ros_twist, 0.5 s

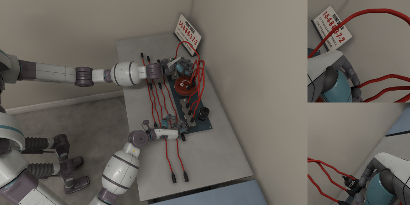R 823 -297 919, 81 54 -23, 52 -84 -12, 8, tips 24 38 133, 26 78 135, 9 54 93. L 1059 -74 965, 71 -66 -24, -65 -75 14, 0, tips 22 -45 133, 27 -70 136, 9 -56 78. Base. Camera 491 -655 1835, 24 47 -85, 89 -46 0

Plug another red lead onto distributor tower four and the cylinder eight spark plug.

right_twist: {linear: {x: 0.000, y: 0.000, z: 0.000}, angular: {x: 0.00, y: 0.00, z: 0.00}}
right_gripper: {position: 0.008}
right_thumb: {thumb_x: 0.000, thumb_y: 0.000, thumb_z: 0.000}
right_index: {index_x: 0.000, index_y: 0.000, index_z: 0.000}
right_middle: {middle_x: 0.000, middle_y: 0.000, middle_z: 0.000}
left_twist: {linear: {x: -0.002, y: 0.001, z: -0.020}, angular: {x: -0.05, y: 0.02, z: 0.00}}
left_gripper: {position: 0.000}
left_thumb: {thumb_x: 0.000, thumb_y: 0.000, thumb_z: 0.000}
left_index: {index_x: 0.000, index_y: 0.000, index_z: 0.000}
left_middle: {middle_x: 0.000, middle_y: 0.000, middle_z: 0.000}
cmd_vel: {linear: {x: 0.000, y: 0.000}, angular: {z: 0.000}}
